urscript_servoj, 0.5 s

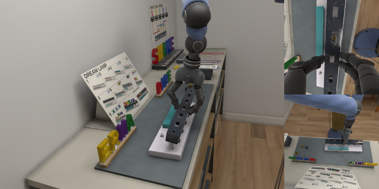R joints 108 15 -114 130 -68 -8 21, 554 19 973, 18 0 -98, -98 -2 -18, 38, tips 0 -29 176, 15 31 178, -15 31 178. Torso joints 752. Base. Camera 372 836 1392, 37 -84 -39, -92 -37 -9
servoj([1.8873, 0.2555, -1.9964, 2.2671, -1.1896, -0.1442, 0.3609])
rq_move(192)
set_thumb([0.000, -0.029, 0.176])
set_index([0.015, 0.031, 0.178])
set_middle([-0.015, 0.031, 0.178])
set_torso([0.752])
set_base([0.000, 0.000, 0.0000])

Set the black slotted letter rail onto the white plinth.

servoj([1.8580, 0.3008, -1.9784, 2.1559, -1.1597, 0.0645, 0.2154])
rq_move(218)
set_thumb([0.000, -0.003, 0.166])
set_index([0.015, 0.008, 0.171])
set_middle([-0.015, 0.009, 0.171])
set_torso([0.753])
set_base([0.000, 0.000, 0.0001])
